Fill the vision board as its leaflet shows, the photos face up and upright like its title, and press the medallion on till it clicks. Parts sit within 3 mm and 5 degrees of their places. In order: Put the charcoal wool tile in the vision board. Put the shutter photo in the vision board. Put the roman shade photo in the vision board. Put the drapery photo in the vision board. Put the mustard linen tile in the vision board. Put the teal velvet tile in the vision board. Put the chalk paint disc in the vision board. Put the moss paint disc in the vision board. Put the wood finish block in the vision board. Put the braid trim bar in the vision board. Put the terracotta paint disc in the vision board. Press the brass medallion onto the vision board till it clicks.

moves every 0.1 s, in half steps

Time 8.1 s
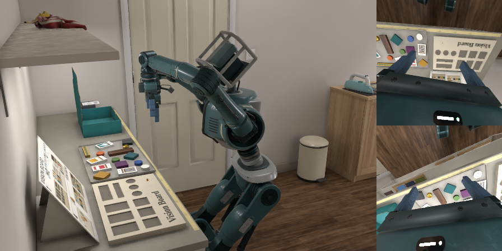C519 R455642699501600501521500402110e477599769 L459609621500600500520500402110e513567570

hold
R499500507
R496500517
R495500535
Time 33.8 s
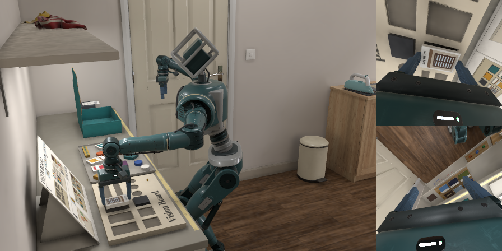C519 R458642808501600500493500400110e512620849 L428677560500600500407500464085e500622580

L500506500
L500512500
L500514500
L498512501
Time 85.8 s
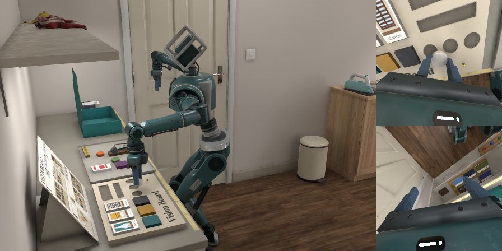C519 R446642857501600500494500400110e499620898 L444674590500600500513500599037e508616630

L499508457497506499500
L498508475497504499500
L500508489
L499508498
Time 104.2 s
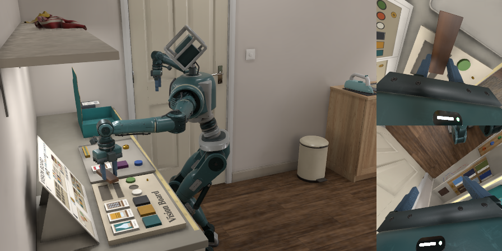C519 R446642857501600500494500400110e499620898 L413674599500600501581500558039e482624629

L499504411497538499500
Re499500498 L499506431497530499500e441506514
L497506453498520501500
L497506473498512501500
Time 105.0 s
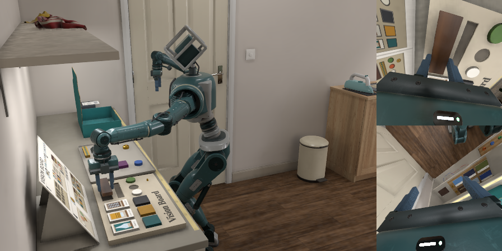C519 R446642857501600500494500400110e499620898 L413677582500600500593500536039e468627633

L500506500
hold
hold
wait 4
L499506503500502500500
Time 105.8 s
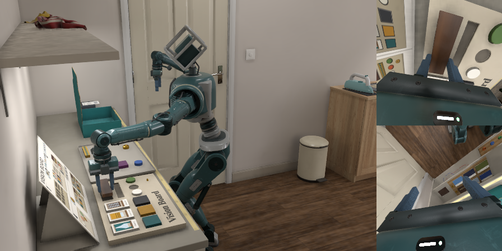C519 R446642857501600500494500400110e499620898 L413678582500600500593500536039e468627633

L499510503
L500512500500502500500
L499512498
L500512500
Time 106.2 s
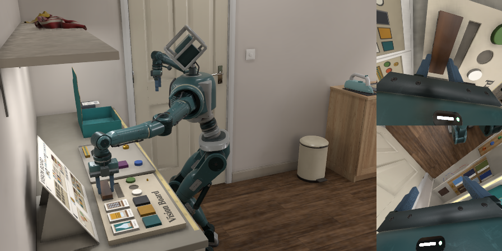C519 R446642857501600500494500400110e499620898 L413680582499600500594500535039e468628633

L500512500
L500510500
L500508500
L500506500
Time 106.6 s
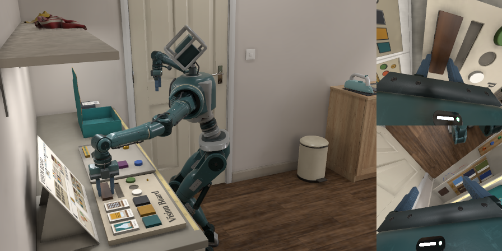C519 R446642857501600500494500400110e499620898 L413683582499600500594500535039e468629633

L500502500
hold
hold
L500500500500500500510
L500500500500500500506
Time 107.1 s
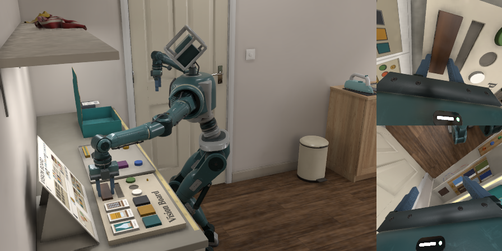C519 R446642857501600500494500400110e499620898 L413683582499600500594500535045e468629633

hold
hold
L500496500
L500488500
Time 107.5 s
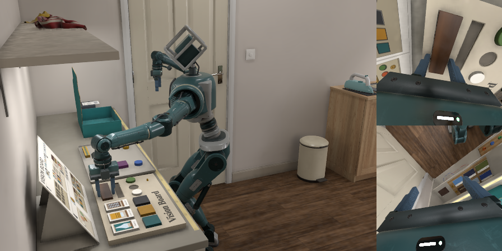C519 R446642857501600500494500400110e499620898 L413683582500600500594500535045e468629633

L498478505
L496470510
L487468525500500500486
L477474549
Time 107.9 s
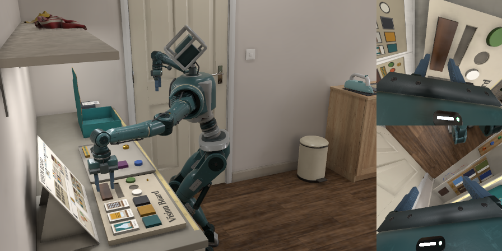C519 R446642857501600500494500400110e499620898 L411677585499600500594501535042e470627632

L466484573
L459494593502498499500
L453500605
L451502610
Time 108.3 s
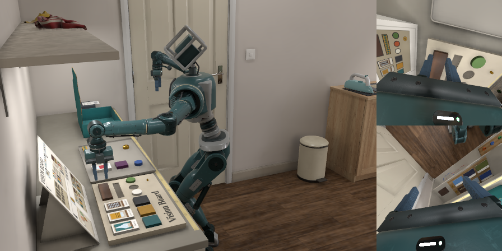C519 R446642857501600500494500400110e499620898 L403675604500600500593500536031e473627631

L450502613
L449500611
L449500609
L449500611500498500500
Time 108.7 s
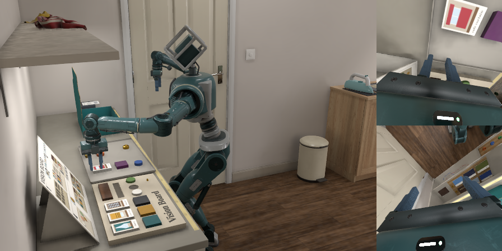C519 R446642857501600500494500400110e499620898 L392675628500600500593500536031e467629633

L451500610e454506520
L451500610
L450500608
L451502610
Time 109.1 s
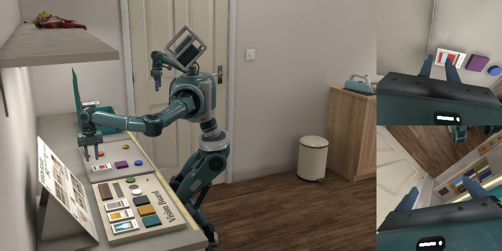C519 R446642857501600500494500400110e499620898 L382675652500600500593500537031e455631639

L451500610502498499500
L451502610
L453504605
L457506597
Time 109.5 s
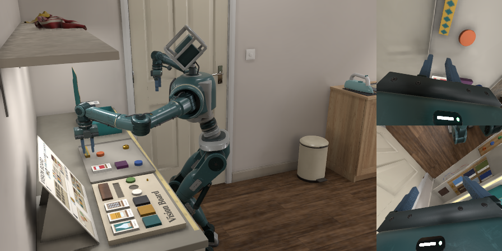C519 R446642857501600500494500400110e499620898 L372675676501600500593499538031e441633650

L462506584
L468506568
L477506549
L487504531
